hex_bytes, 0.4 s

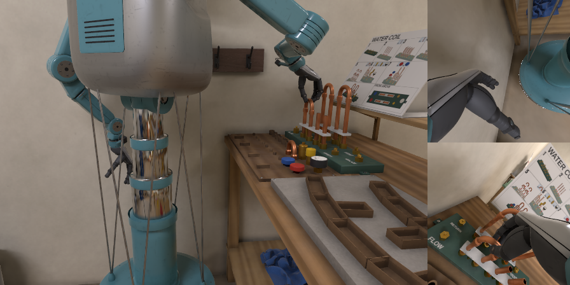R 379 127 1195, 4 100 -1, 99 -4 13, 11, tips 15 34 124, 21 61 125, 4 60 124. L -395 456 1167, -27 85 -44, -44 -52 -73, 96, tips 15 12 123, 21 -106 124, 4 -106 125. Base. Camera 1078, 0 25 97, 100 0 0

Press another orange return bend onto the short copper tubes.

7AF7C87018167EC7E4D147FF7BC8068028428037FF842803800800800800800800000800800800800800800800800800800800800
